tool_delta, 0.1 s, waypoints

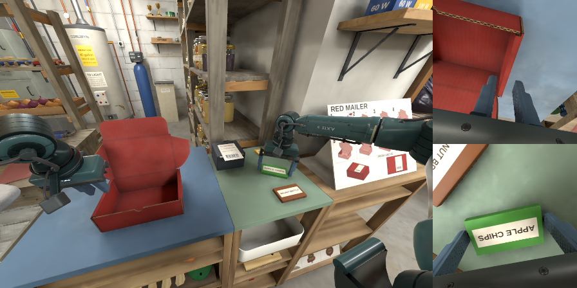R 236 390 450, -1 100 0, -95 -1 31, 108. L -319 303 271, -9 93 34, -97 0 -25, 24. Base. Camera 406, 0 51 86, 100 0 0

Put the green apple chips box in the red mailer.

R500500500500499500499 L500500500500500500517 B500500500
